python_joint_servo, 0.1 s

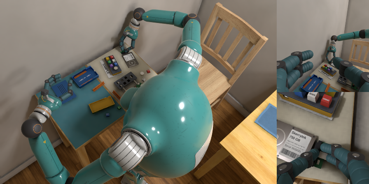R joints 31 77 -30 89 -74 68 -168, 440 -384 26, 10 48 -87, 99 -11 5, 7, tips 0 -15 146, 12 4 145, -12 13 147. L joints 32 39 10 121 -71 67 -125, 413 123 337, 20 -98 -7, -98 -20 -2, 35, tips 0 27 145, 12 -25 147, -12 -25 147. Torso joints 471. Base. Camera -101 486 1249, 22 -46 -86, -85 -52 7
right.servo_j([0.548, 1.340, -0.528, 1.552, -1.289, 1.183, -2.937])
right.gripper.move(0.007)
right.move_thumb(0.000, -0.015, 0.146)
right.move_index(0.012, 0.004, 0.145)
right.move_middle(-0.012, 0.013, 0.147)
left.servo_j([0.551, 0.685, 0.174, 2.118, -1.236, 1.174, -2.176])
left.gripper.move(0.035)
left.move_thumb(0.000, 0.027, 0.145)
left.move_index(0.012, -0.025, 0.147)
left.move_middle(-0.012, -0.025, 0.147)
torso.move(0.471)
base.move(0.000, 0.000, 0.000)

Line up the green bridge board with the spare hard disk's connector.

right.servo_j([0.540, 1.340, -0.528, 1.565, -1.293, 1.176, -2.945])
right.gripper.move(0.000)
right.move_thumb(0.000, -0.009, 0.144)
right.move_middle(-0.012, 0.006, 0.145)
left.gripper.move(0.036)
